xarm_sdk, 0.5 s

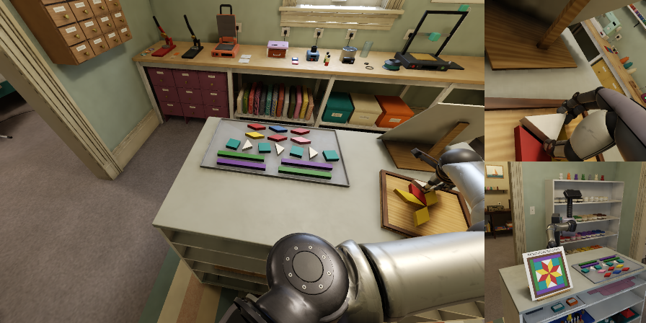R -148 -737 43, 4 -4 -100, -57 -82 1, 33, tips 12 16 104, 20 63 105, 5 60 105, -8 36 47. Base. Head -50 47. Camera 99 -64 555, 44 -52 -73, -77 -64 0
arm.set_servo_cartesian([-148.0, -737.4, 42.9, 179.3, -3.1, -34.6])
arm.set_gripper_position(348)
arm.move_thumb(11.5, 15.7, 104.2)
arm.move_index(20.4, 63.1, 105.4)
arm.move_middle(4.9, 59.6, 104.9)
arm.move_ring(-8.3, 35.7, 47.2)
base.move(0.0, 0.0, 0.0)
head.move(-50.1, 47.0)

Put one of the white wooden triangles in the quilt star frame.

arm.set_servo_cartesian([-150.2, -732.7, 40.2, 179.3, -3.1, -34.6])
arm.set_gripper_position(321)
arm.move_thumb(12.1, 16.1, 104.2)
arm.move_index(20.4, 62.6, 105.4)
arm.move_middle(5.1, 59.7, 104.9)
arm.move_ring(-8.3, 35.3, 47.2)
base.move(0.1, 0.0, 0.0)
